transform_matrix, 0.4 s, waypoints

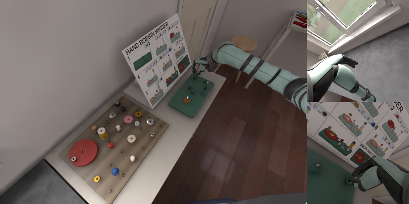R 107 -736 61, 0 0 -100, 57 -82 0, 8, tips 13 29 104, 20 49 106, 5 49 105. L 537 159 318, 0 0 -100, -100 0 0, 81, tips 13 10 103, 18 -89 104, 3 -90 105. Base. Camera 402 -136 612, -7 -60 -79, -100 8 3
right matrix: 0.825 0.566 -0.004 0.107 0.566 -0.825 -0.002 -0.736 -0.004 -0.001 -1.000 0.061; gripper: 0.008; thumb: 0.013 0.029 0.104; index: 0.020 0.049 0.106; middle: 0.005 0.049 0.105
left matrix: 0.001 -1.000 -0.003 0.537 -1.000 -0.001 0.002 0.159 -0.002 0.003 -1.000 0.318; gripper: 0.081; thumb: 0.013 0.010 0.103; index: 0.018 -0.089 0.104; middle: 0.003 -0.090 0.105
base: 0.000 0.000 0.000

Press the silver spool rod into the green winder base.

right matrix: 0.825 0.566 -0.004 0.108 0.566 -0.825 -0.001 -0.735 -0.004 -0.001 -1.000 0.052; gripper: 0.000; thumb: 0.015 0.045 0.098; index: 0.018 0.040 0.102; middle: 0.005 0.042 0.102
